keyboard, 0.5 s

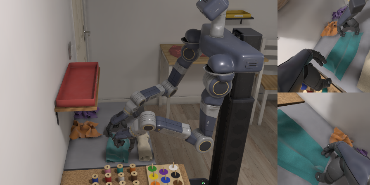R -114 926 1346, -2 100 0, -99 -2 -17, 54, tips 15 12 124, 24 81 125, 6 81 125, -10 40 66, -21 39 59. L -66 849 1125, -9 100 4, 86 10 -50, 44, tips 15 -17 124, 24 -77 125, 7 -77 125, -10 -40 66, -21 -39 59. Base. Camera 942, 0 44 90, 100 0 0

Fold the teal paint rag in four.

R> d4 w1 z13 thumb 0 -8 0 index 0 7 0 middle 0 7 0
